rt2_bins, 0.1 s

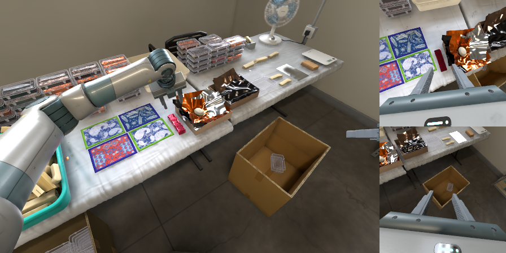R 526 -540 284, 61 -4 -79, -6 -100 0, 62. L 735 109 214, 37 -2 -93, 38 -91 18, 62. Base. Head 3 48. Camera 134 2 739, 66 4 -75, 5 -100 0

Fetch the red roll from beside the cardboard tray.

0 128 128 128 128 128 128 131 130 129 130 132 124 135 131 128 128 128 128 128
